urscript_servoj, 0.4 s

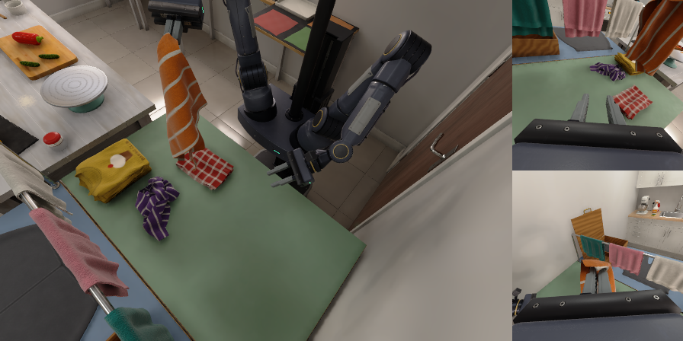R joints -46 0 -19 75 1 46 -20, 496 -93 1412, 76 56 -35, 59 -81 0, 3. L joints 31 -8 13 134 72 35 -109, 414 193 1059, 69 -53 -49, -53 -84 15, 32. Torso joints 496. Base. Camera 773 366 1747, -43 -29 -86, -65 75 7
servoj([-0.8103, -0.0047, -0.3331, 1.3070, 0.0133, 0.8095, -0.3501]) # right
rq_move(249) # right
servoj([0.5465, -0.1394, 0.2308, 2.3319, 1.2490, 0.6131, -1.8961]) # left
rq_move(182) # left
set_torso([0.496])
set_base([0.000, 0.000, 0.0000])

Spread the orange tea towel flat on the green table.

servoj([-0.8582, 0.1333, -0.2553, 1.2715, 0.0173, 0.7383, -0.2939]) # right
rq_move(242) # right
servoj([0.5944, -0.1661, 0.0829, 2.3491, 1.3397, 0.8745, -2.2095]) # left
rq_move(175) # left
set_base([0.000, 0.000, -0.0001])
